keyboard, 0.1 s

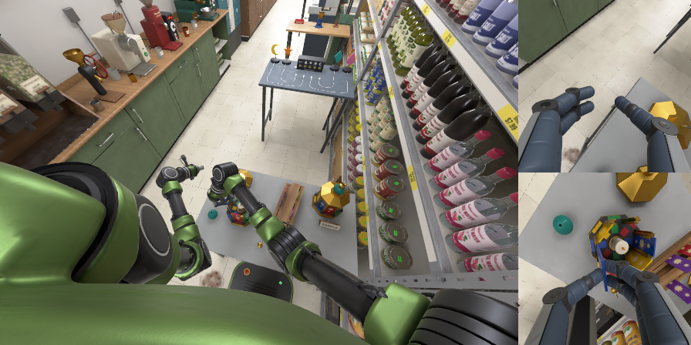R -158 780 334, 13 99 7, 84 -15 52, 0, tips 0 -8 143, 12 5 146, -12 6 146. L -359 795 528, -20 79 59, 94 -2 34, 27, tips 0 23 146, 12 -22 147, -12 -21 147. Base. Camera 1006, 0 84 54, 100 0 0

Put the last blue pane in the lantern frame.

R> f8
